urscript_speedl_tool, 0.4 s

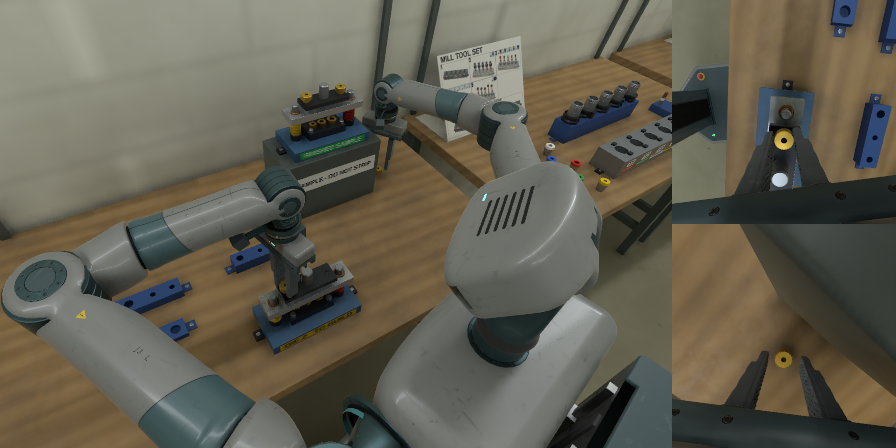R 179 818 1066, 1 100 0, -90 1 44, 46. L -72 712 498, 0 100 -1, -71 0 70, 28. Base. Camera 862, 3 72 69, 100 -5 0

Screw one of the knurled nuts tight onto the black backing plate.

speedl(in_tool([-0.003, -0.002, 0.024, 0.00, 0.00, 0.00]), a=5) # right
rq_move(164) # right
speedl(in_tool([0.000, 0.000, -0.002, 0.00, 0.00, 0.00]), a=5) # left
rq_move(180) # left
set_base([0.000, 0.000, 0.000])
